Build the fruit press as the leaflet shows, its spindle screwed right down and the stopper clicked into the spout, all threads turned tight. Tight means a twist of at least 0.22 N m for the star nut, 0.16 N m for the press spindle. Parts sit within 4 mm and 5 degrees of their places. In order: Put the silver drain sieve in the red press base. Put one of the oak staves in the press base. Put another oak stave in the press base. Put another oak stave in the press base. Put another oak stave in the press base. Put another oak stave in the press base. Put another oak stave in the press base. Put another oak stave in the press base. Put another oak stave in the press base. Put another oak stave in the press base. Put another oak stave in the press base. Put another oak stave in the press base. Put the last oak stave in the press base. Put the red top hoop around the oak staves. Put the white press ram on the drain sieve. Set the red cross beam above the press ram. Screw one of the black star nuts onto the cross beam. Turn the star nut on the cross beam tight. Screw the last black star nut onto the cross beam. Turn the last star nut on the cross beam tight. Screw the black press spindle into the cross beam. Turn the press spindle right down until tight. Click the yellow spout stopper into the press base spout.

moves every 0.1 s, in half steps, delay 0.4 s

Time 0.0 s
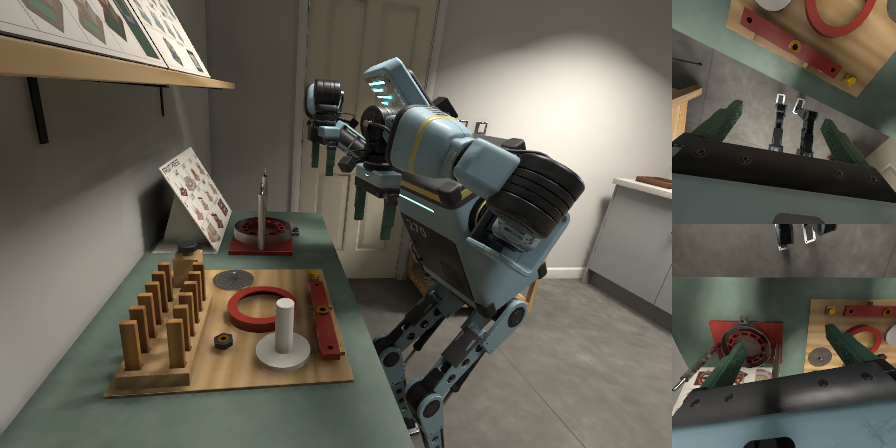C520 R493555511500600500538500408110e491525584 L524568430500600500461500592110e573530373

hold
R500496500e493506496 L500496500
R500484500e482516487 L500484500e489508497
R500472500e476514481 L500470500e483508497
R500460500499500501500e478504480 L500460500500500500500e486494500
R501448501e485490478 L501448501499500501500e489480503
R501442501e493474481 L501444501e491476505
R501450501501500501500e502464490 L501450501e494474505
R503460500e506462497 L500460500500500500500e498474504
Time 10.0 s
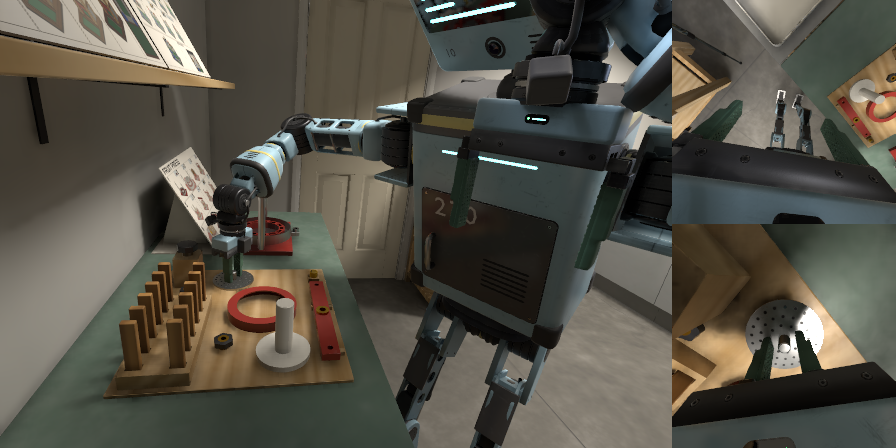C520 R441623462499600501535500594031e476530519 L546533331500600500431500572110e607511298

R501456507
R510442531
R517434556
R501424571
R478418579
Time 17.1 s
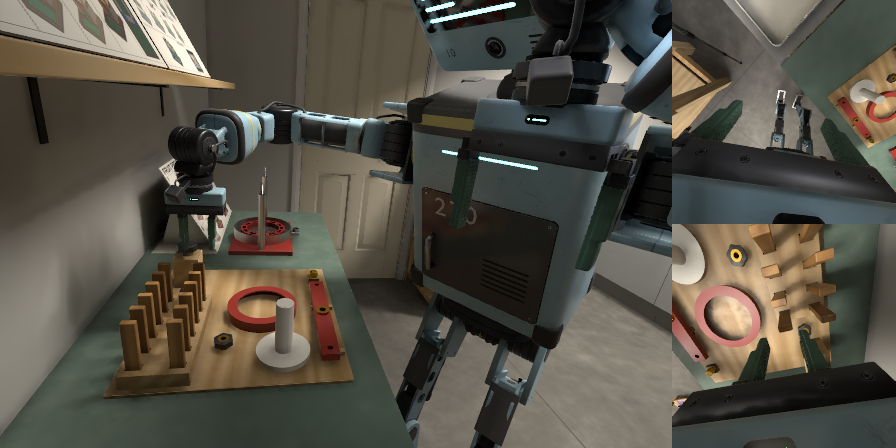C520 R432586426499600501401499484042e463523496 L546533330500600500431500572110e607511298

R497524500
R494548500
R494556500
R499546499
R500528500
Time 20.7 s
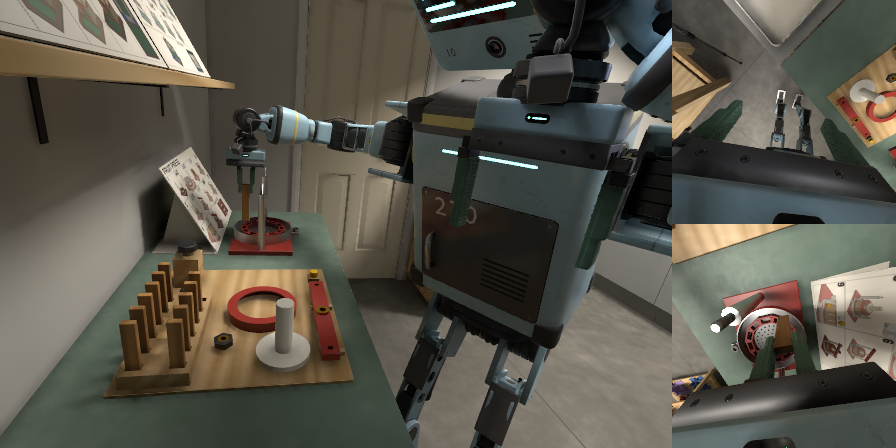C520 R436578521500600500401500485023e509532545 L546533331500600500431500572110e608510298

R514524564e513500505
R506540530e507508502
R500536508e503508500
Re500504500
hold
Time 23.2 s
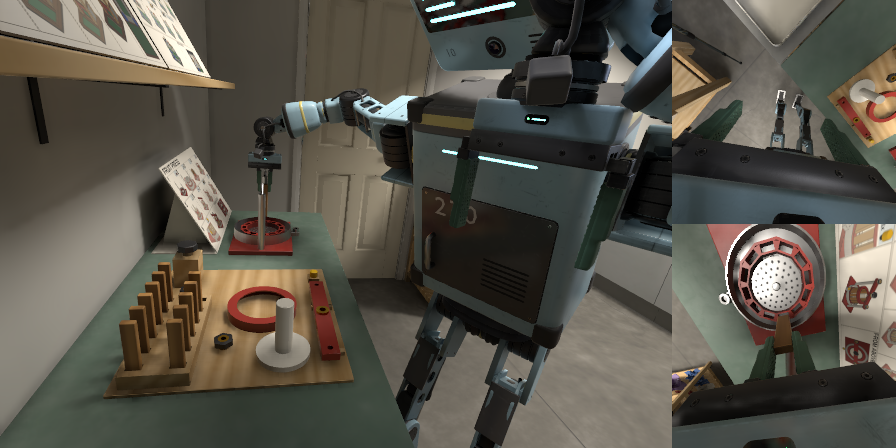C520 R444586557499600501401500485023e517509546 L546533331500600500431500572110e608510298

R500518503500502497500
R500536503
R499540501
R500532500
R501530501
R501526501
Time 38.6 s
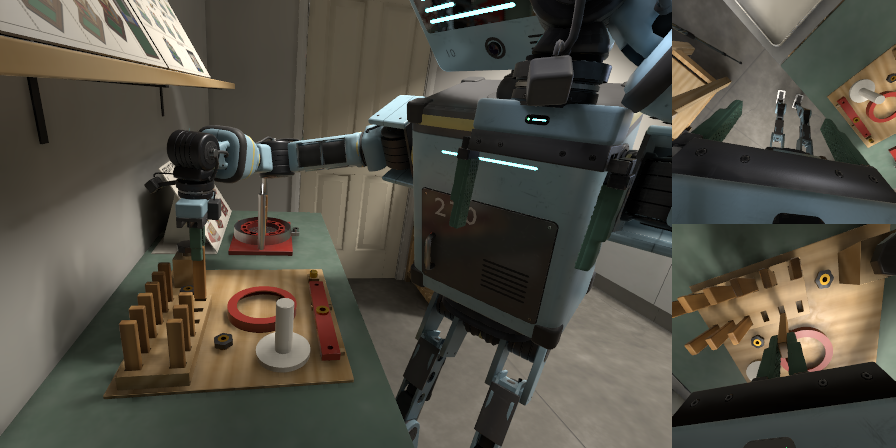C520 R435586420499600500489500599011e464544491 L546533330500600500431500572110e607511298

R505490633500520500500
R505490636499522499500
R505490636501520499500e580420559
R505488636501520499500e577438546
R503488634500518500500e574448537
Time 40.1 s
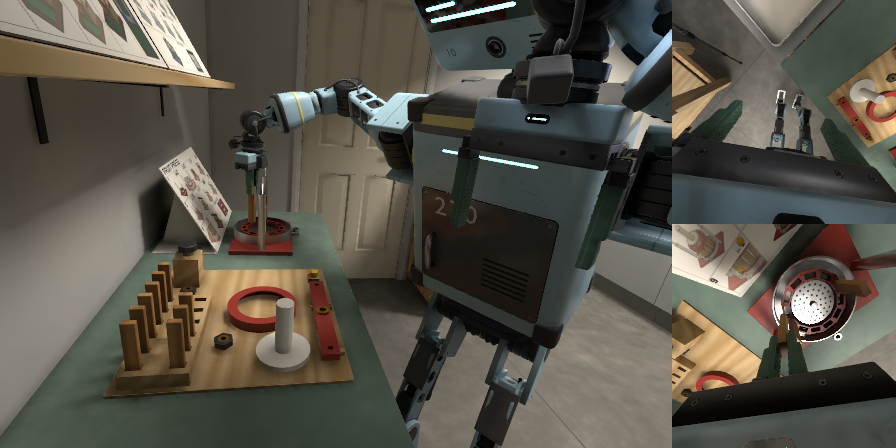C520 R440581525499600501536499593011e511502542 L546533331500600500431500572110e608510298

R500518500
R499536499
R499538499499502499500
R499532501
R500528500
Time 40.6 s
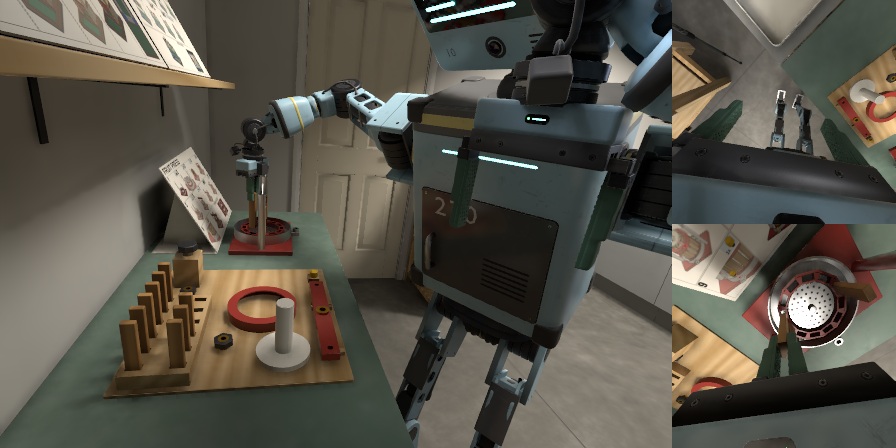C520 R440586526500600501537499593011e510503542 L546533331500600500431500572110e608510298

R500526500
R500516500
R500506500
hold
hold
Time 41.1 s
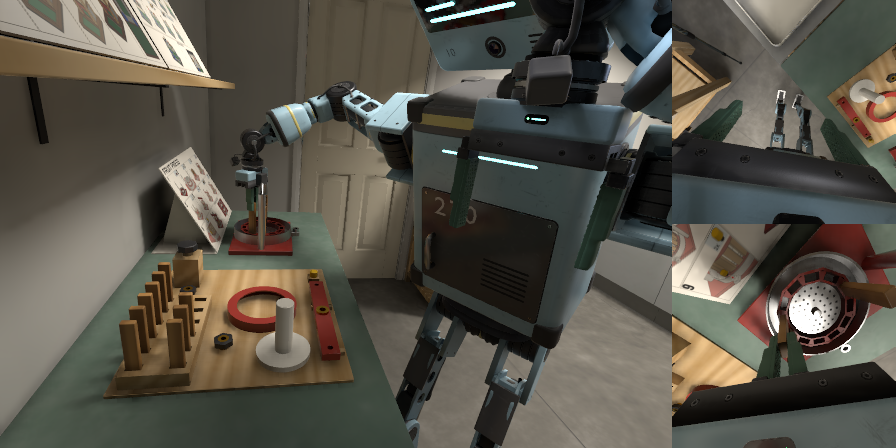C520 R439594527500600501537499593011e507505541 L546533331500600500431500572110e608510298

R500506500500498500519
hold
R500504500500500500500
hold
R500482500e508500503
R500456500e517494506
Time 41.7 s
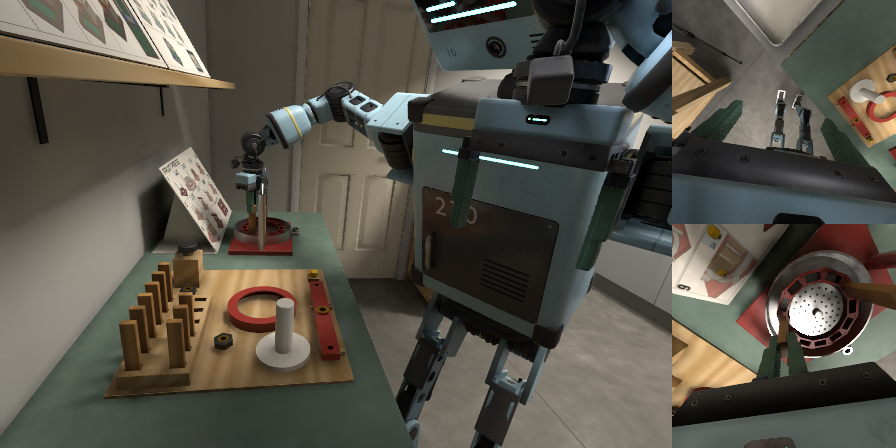C520 R439596527500600501537499593015e506505541 L546533331500600500431500572110e608511298

R496446487500498500500
R487452469500496500500
R476472437500494500500
R467488401500490500500
R471496379501486499500
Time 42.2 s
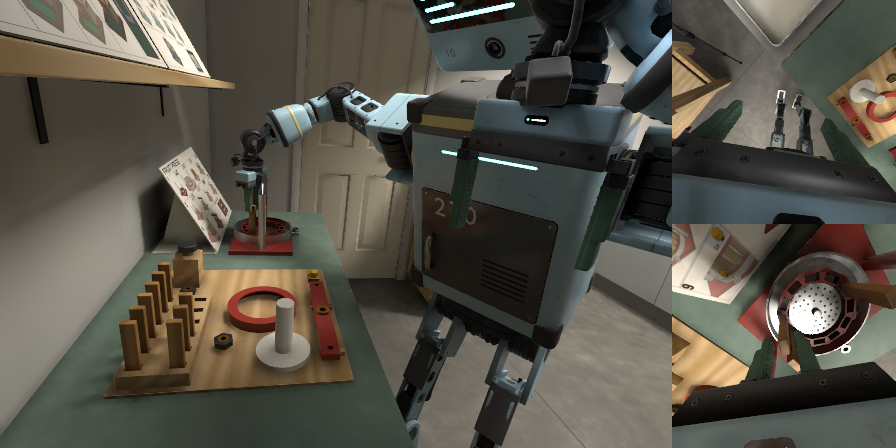C520 R439594527500600501537499593030e508505542 L546534331500600500431500572110e607511298

R482498371501486499500e443542474
R497496368500484500500
R504494367499484501500
R507494367499484501500
R507496367500482500500
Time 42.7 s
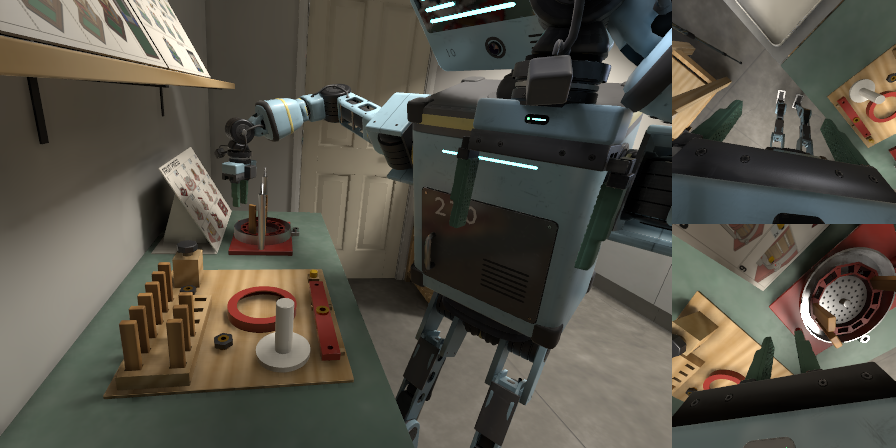C520 R433585506500600501530499595030e499507538 L546533331500600500431500572110e607511298

R505496369500480500500
R505496369500482500500
R507496367500482500500
R507496367500482500500e442558398
R507496367500482500500e449544391
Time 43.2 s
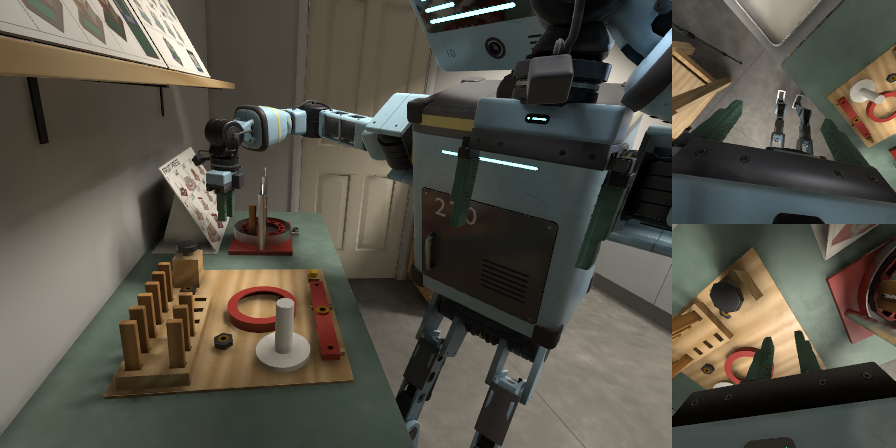C520 R433584473499600501516499599030e483522527 L546533331500600500431500572110e607511298

R505496366499484501500
R507498367499484501500
R507496367500486500500
R506500379500488500500
R506508398499490501500
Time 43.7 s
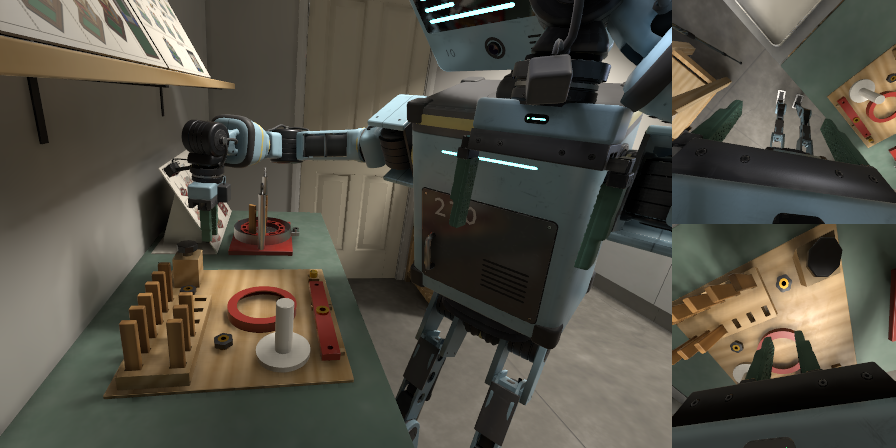C520 R435583433500600501497499600030e467539502 L546533331500600500431500572110e607511298

R503522434499494501500
R501538469
R499536493500498500500
R500518500
hold
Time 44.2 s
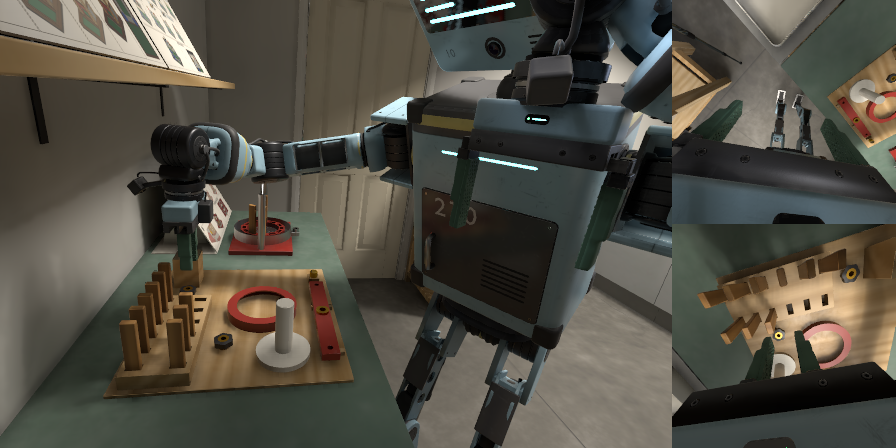C520 R437584399500600501485499599030e461545470 L546533330500600500431500572110e607511298

hold
hold
R499524501
R499548501
R500556500
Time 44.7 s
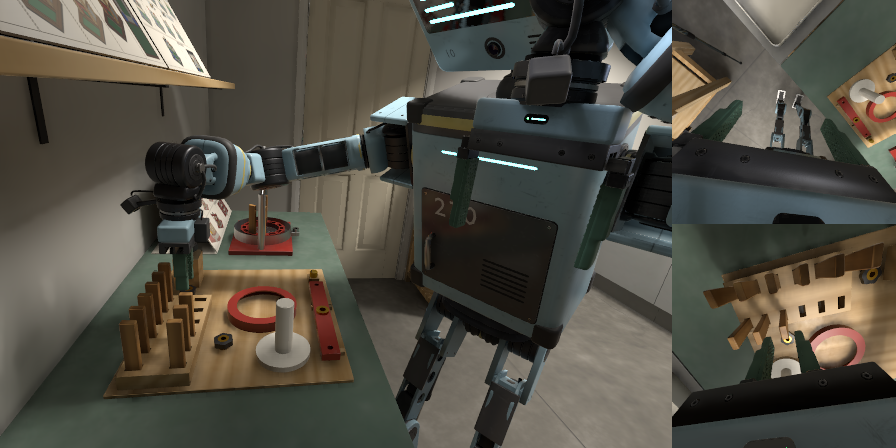C520 R437590395500600501483499599030e462547466 L546533331500600500431500572110e607511298

R499546499499502501500
R500526500
R500508500
hold
hold
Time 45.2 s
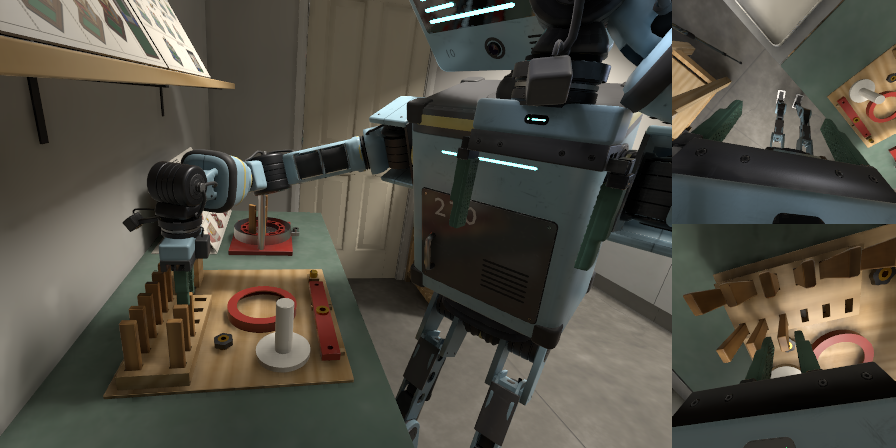C520 R437599395500600501483499599030e462551467 L546533331500600500431500572110e607511298

R500500500500500500470
hold
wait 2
R500498500
R500488500
R500474500
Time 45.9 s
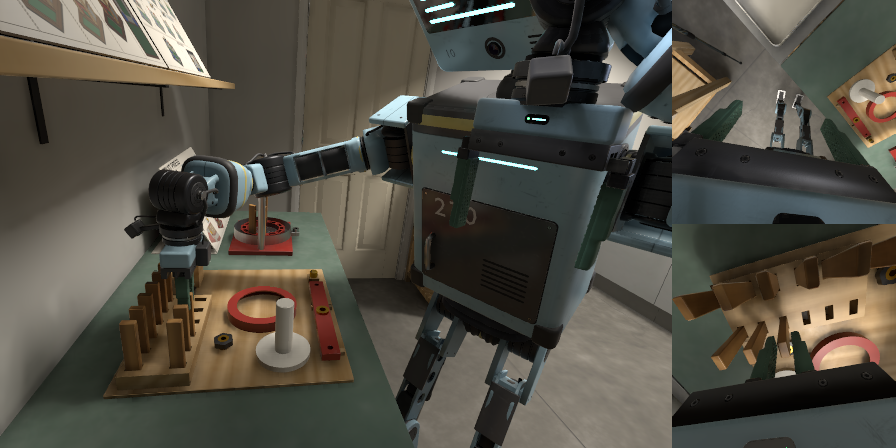C520 R437601395499600500484500599014e463552467 L546533331500600500431500572110e607511298

R500458500
R500450506
R498450527500504500500
R494458555500510500500
R488472592499518499500
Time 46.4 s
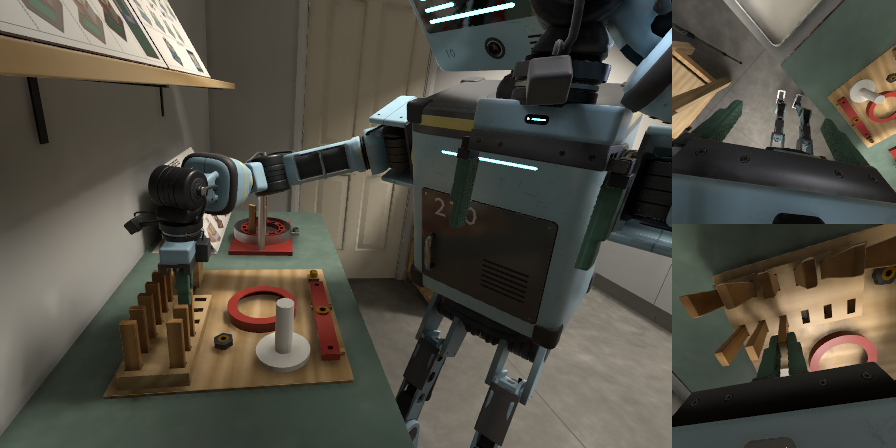C520 R437599395499600500484500599011e463551467 L546533331500600500431500572110e607511298

R484484623500522497500
R483490637501526499500
R483490637501530499500
R483490637501532499500
R483488637500532500500
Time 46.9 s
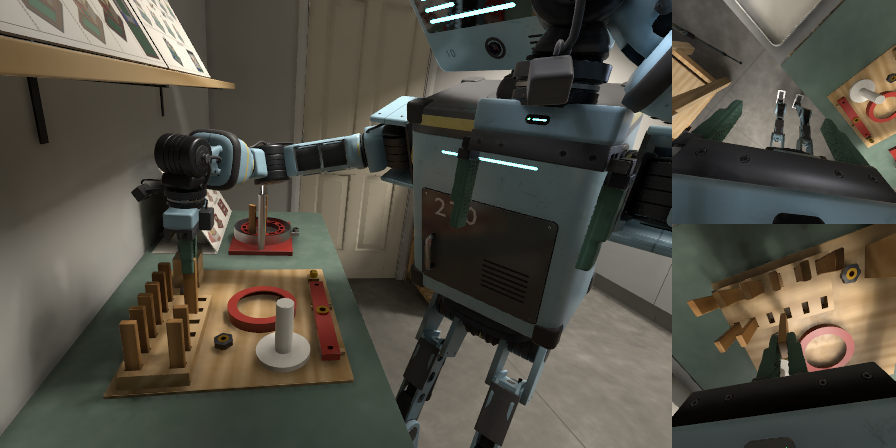C520 R435587407499600499492500600011e462546478 L546533330500600500431500572110e607511298

R483488637500534500500
R483488637501534499500
R484488634501536499500
R484488634500536500500
R482490635500534500500
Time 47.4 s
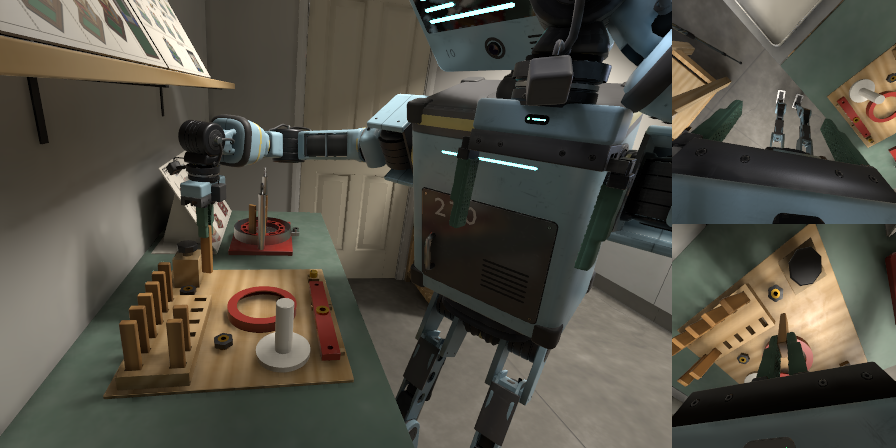C520 R431584444499600500520500598011e471536510 L546533331500600500431500572110e607511298

R483490637500534500500e555448544
R491490636500532500500e556456538
R499490636500532500500e553458533
R516494636500530500500e556458530
R529498630500526500500e559462527
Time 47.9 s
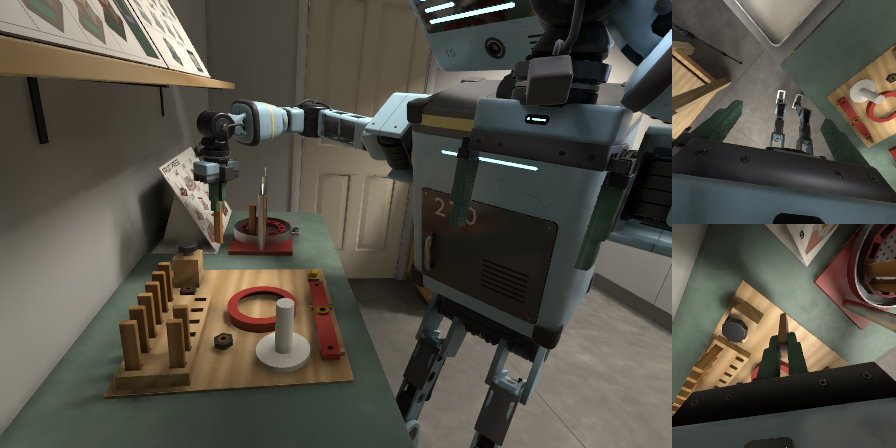C520 R426580482499600501551500586011e486518530 L546533331500600500431500572110e607511298

R535506610500520500500e552472523
R533514587501516499500e541482517
R520530550503510500500
R508544517501504499500
R501530501500502500500
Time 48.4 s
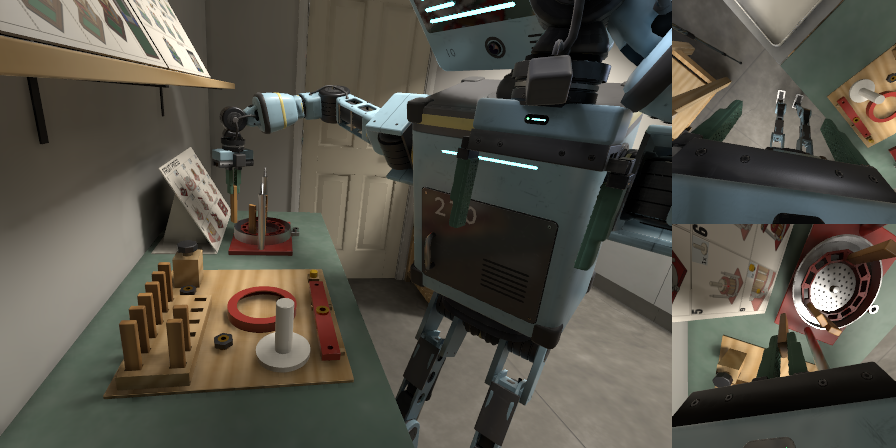C520 R428578519499600500573500568011e501507539 L546533331500600500431500572110e607511298

R500510500
hold
hold
R499518499
R499536499
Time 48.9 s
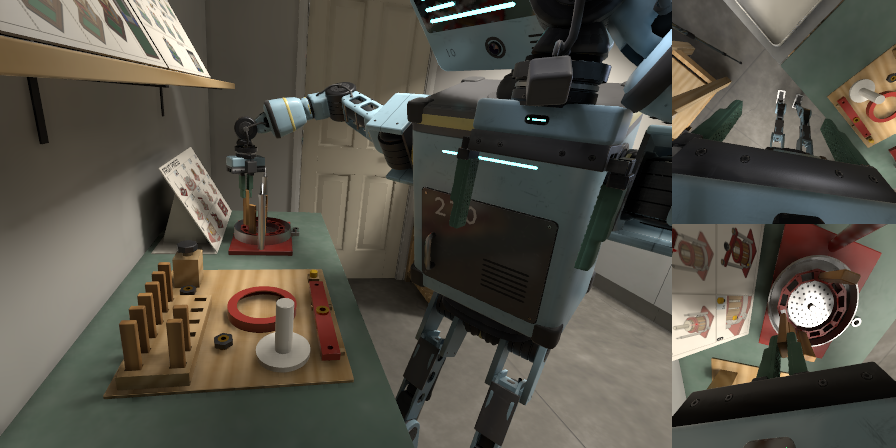C520 R433586531500600501579500562011e506505541 L546533331500600500431500572110e608511298

R500540500
R499532501
R500530500
R500526500
R499516501
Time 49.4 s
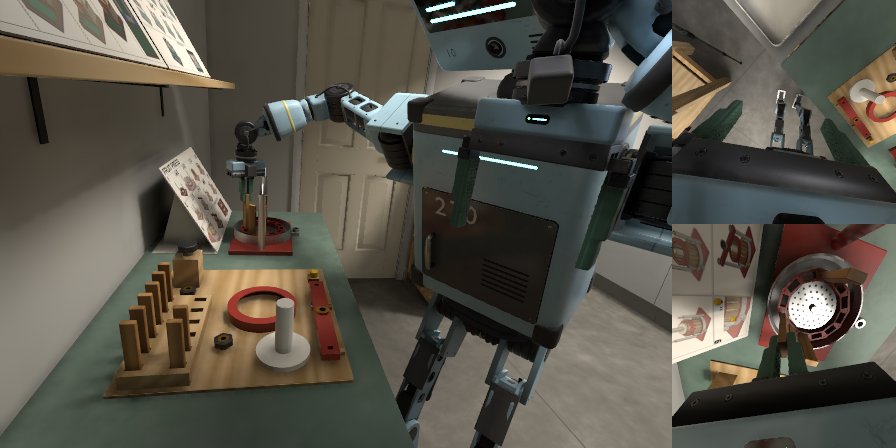C520 R433588531499600501579500562011e505506540 L546533331500600500431500572110e608511298

hold
R500506500
hold
R500506500501500499519
hold
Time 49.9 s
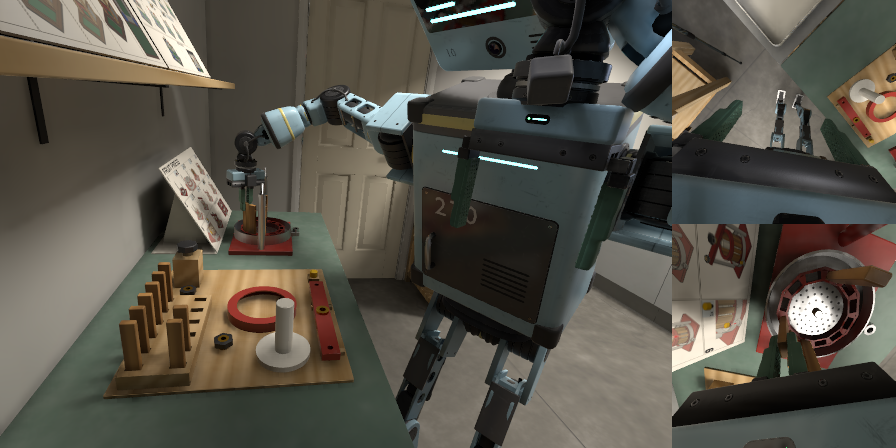C520 R433596532499600501579500562011e502508540 L546533331500600500431500572110e608510298

hold
hold
R500494500
R500470500
R500446497500498500500e518490508
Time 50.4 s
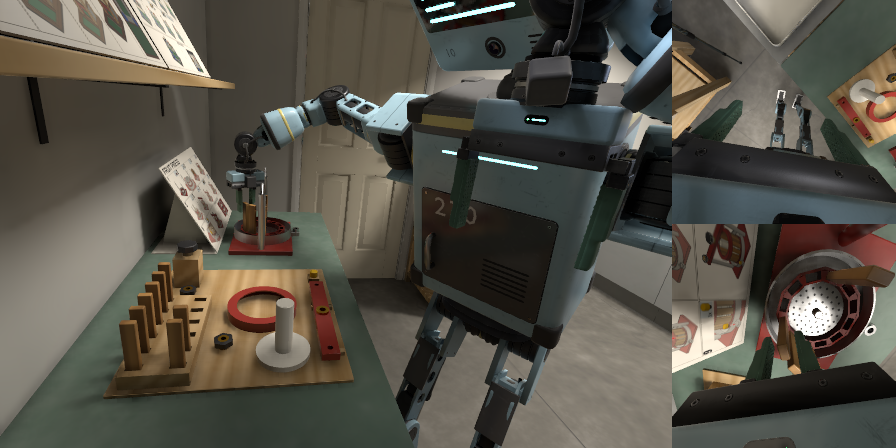C520 R433597532500600501579499562030e502508540 L546533331500600500431500572110e607511298

R502446476500494500500
R503460448500490500500
R504478414500486500500
R505490386500482500500
R505498371500476500500
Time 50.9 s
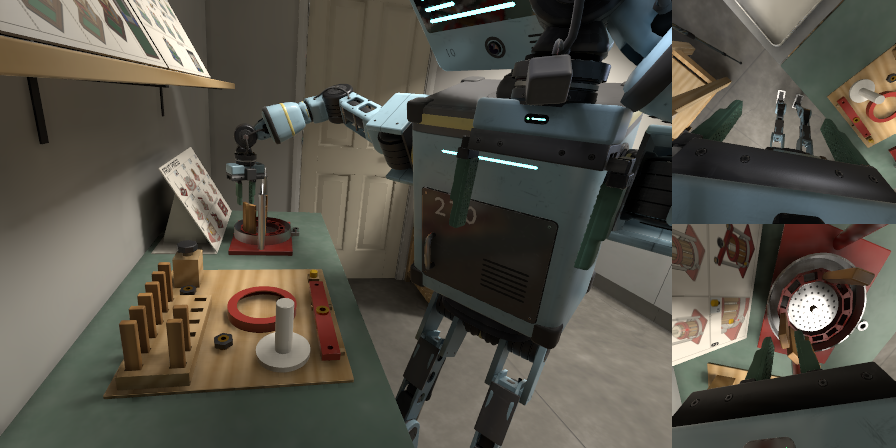C520 R433589531499600501578500562030e504507540 L546533331500600500431500572110e608510298

R507498367499474499500e458532482
R507496367499472499500
R505496369500470500500
R505496369500470500500
R505498369500468500500
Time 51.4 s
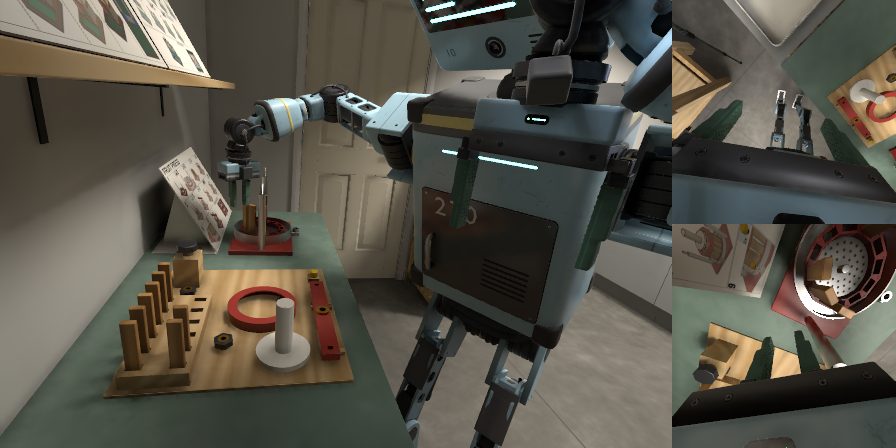C520 R434585503499600501566500575030e500507538 L546533331500600500431500572110e608511298

R505498369500468500500
R504496367499468501500
R504496367499468501500
R507496367500468500500e441562399
R507496367500468500500
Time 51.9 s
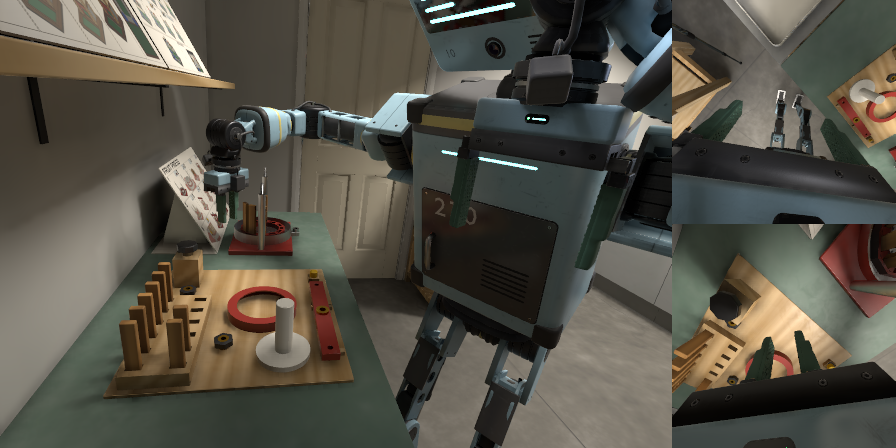C520 R436584466500600501542499591030e484521528 L546533331500600500431500572110e607511298

R504496367500470500500
R505500369500472500500
R505498369500472500500
R507496367499474501500
R506498370499476501500
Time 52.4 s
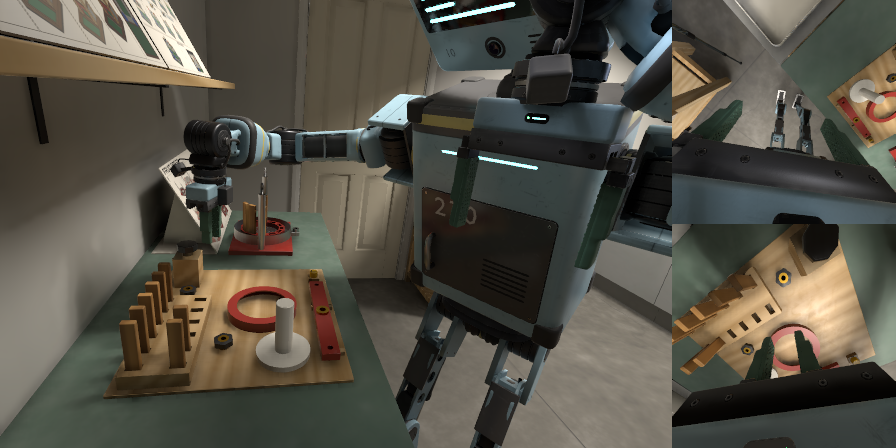C520 R437583429499600501513500599030e467539503 L546533331500600500431500572110e607510298

R505504388499482501500
R504514414500486500500
R501532452
R498542483497498500500
R497530500
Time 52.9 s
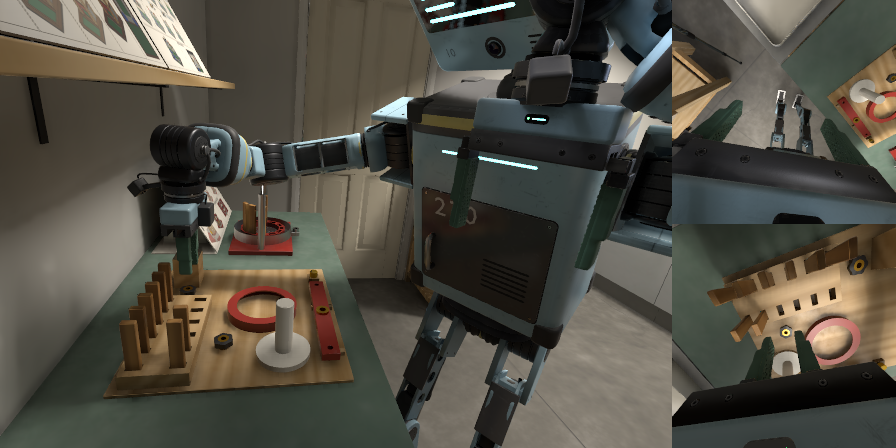C520 R439583394500600501489499599030e461545468 L546533331500600500431500572110e607511298

R499510501499500501500
hold
hold
R499524501
R499546501
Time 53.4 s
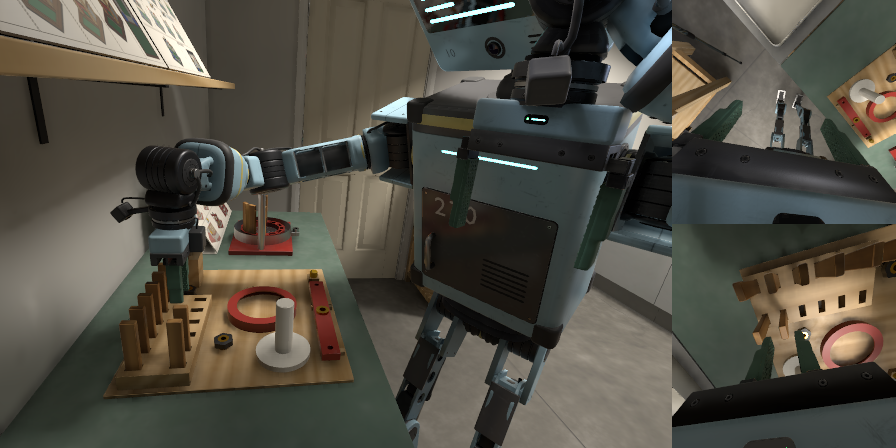C520 R439590385500600500484500599030e462547456 L546533331500600500431500572110e607511298

R500554500
R499544499
R500528500
hold
hold
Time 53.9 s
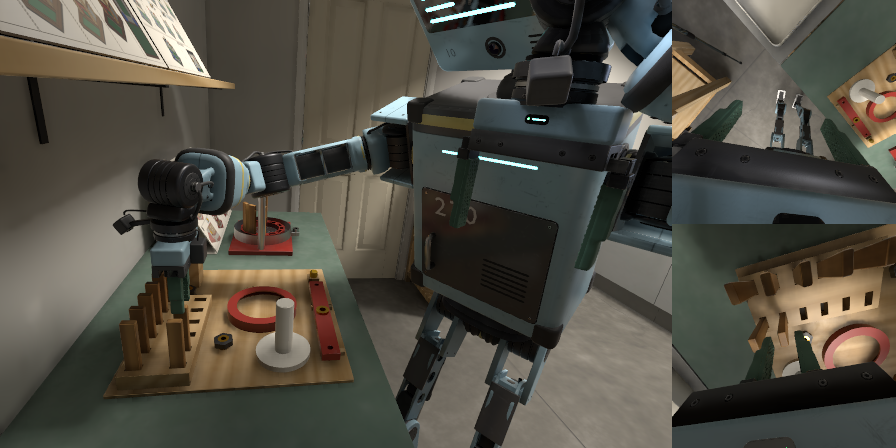C520 R439596385500600500484500599030e463549457 L546533331500600500431500572110e607511298

hold
R500500500500500500470
hold
hold
hold
hold
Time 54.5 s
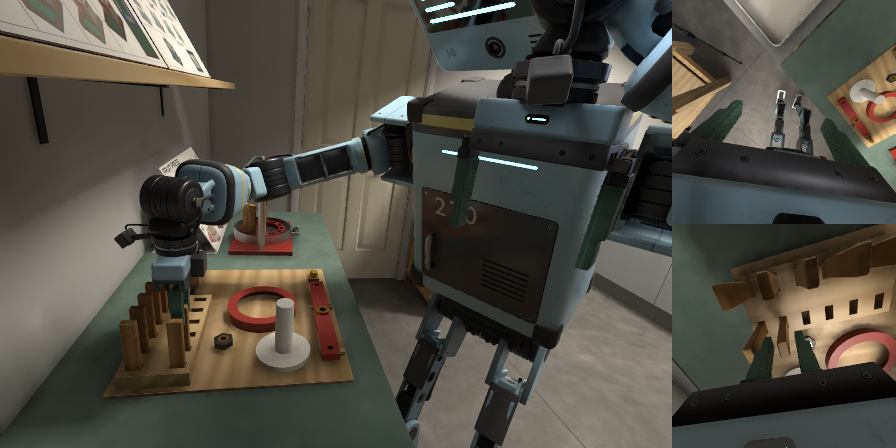C520 R438601385499600500484500599030e464552457 L546533331500600500431500572110e607511298

hold
R500480500
R500446500
R510426510500502500500
R526434525500508500500
R548452548500514500500e489476555
